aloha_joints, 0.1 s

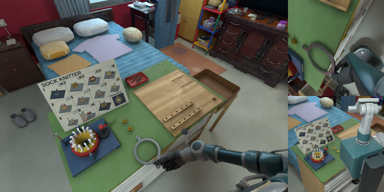R joints 1 61 -52 91 128 -32 50, 327 -167 8, 5 100 -7, 26 -9 -96, 0, tips 16 38 124, 16 53 126, 7 43 70, -9 40 62, -21 39 56. Torso joints 805. Base. Head -20 47. Camera 126 -33 746, 64 -23 -73, -34 -94 0
[0.012, 1.068, -0.906, 1.581, 2.240, -0.565, 0.881, 0.00, 0.016, 0.038, 0.124, 0.016, 0.053, 0.126, 0.007, 0.043, 0.070, -0.009, 0.040, 0.062, -0.021, 0.039, 0.056, 0.805, 0.000, 0.000, 0.000, -0.349, 0.821]

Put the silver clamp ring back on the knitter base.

[0.010, 1.108, -0.904, 1.639, 2.236, -0.548, 0.913, 0.00, 0.017, 0.058, 0.116, 0.021, 0.031, 0.115, 0.007, 0.043, 0.067, -0.009, 0.040, 0.059, -0.020, 0.040, 0.054, 0.805, 0.000, 0.000, 0.000, -0.349, 0.821]
